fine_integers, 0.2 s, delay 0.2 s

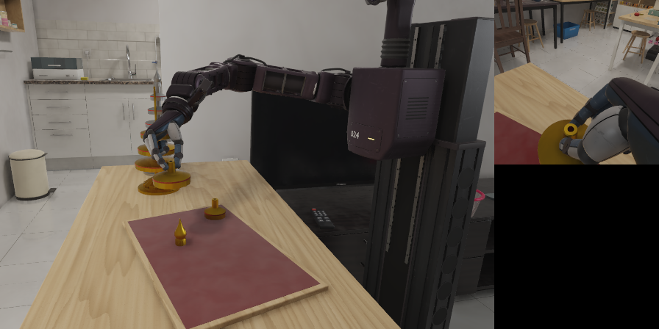R 628 46 181, -11 56 -82, 98 20 0, 5, tips 13 27 104, 13 50 106, 6 38 53, -8 35 47, -18 35 43. Base. Camera 764 722 372, -39 -88 -27, -92 40 2
62846,4632,18090,-16607,-20262,-5262,455,1259,2678,10419,1303,5013,10568,556,3772,5292,-808,3523,4726,-1824,3497,4301,0,0,0

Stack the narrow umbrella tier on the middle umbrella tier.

61983,-3522,25218,-18580,-18893,-5820,0,1334,3696,10163,1430,4038,10260,553,3771,5279,-817,3463,4765,-1798,3500,4293,6,17,2
